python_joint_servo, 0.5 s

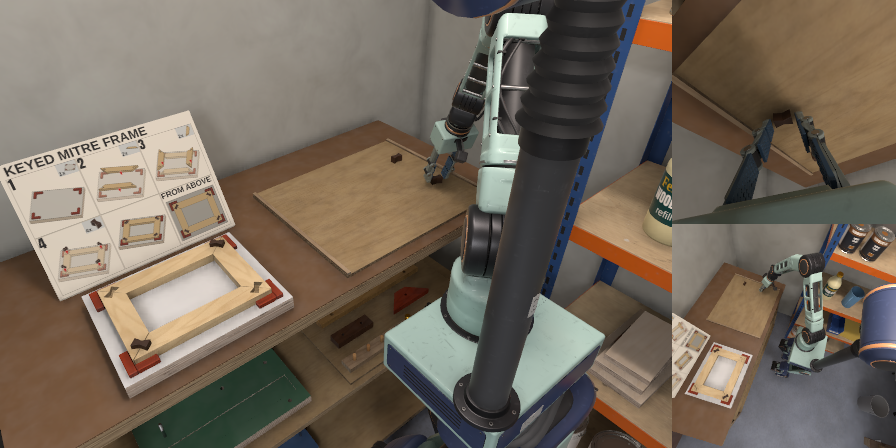R joints 49 35 6 105 17 20 -40, 484 -372 44, 37 -13 -92, 33 95 0, 40. Torso joints 358. Base. Camera -281 518 732, 65 -46 -60, -60 -80 -4
arm.servo_j([0.852, 0.615, 0.113, 1.831, 0.297, 0.350, -0.701])
arm.gripper.move(0.040)
torso.move(0.358)
base.move(0.000, 0.000, 0.000)

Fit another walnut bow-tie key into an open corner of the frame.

arm.gripper.move(0.021)
